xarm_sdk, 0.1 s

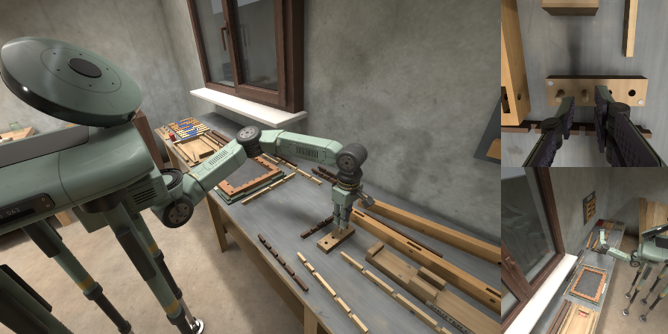R 702 -307 80, 0 0 -100, -100 -1 0, 22. Base. Camera 187 -646 672, 41 75 -52, 83 -54 -12
arm.set_servo_cartesian([701.6, -307.2, 80.3, 179.9, 0.1, -89.6])
arm.set_gripper_position(156)
base.move(0.0, 0.0, 0.0)

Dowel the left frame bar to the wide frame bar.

arm.set_servo_cartesian([701.4, -307.3, 78.4, 179.9, 0.1, -89.6])
base.move(-0.1, 0.0, 0.0)
